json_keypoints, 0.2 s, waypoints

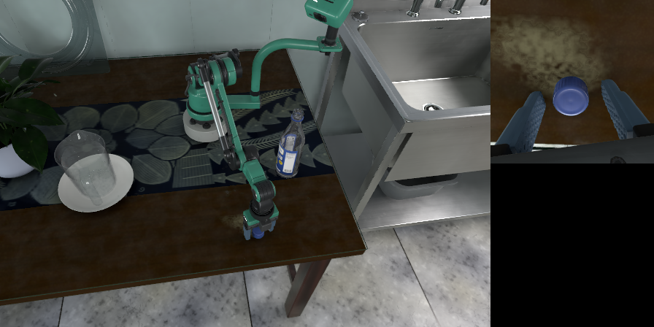R 391 144 15, 0 0 -100, -34 94 0, 54. Camera 800 69 800, -62 5 -78, 4 100 3
{"arm": {"points": [390.9, 144.0, 135.3, 403.4, 109.3, 15.3, 378.1, 178.6, 15.3]}}

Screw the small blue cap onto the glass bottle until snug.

{"arm": {"points": [390.8, 144.0, 135.4, 396.5, 128.1, 15.4, 384.9, 159.8, 15.4]}}
